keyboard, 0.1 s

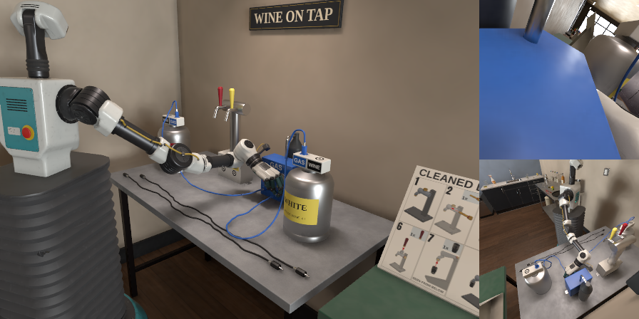R 157 573 1285, 30 95 -9, 60 -26 -75, 9, tips 13 38 123, 24 63 126, 4 60 125, -11 43 56, -22 41 51. Base. Camera 1363, 0 32 95, 100 -1 0

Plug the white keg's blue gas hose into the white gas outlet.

> s1 x9
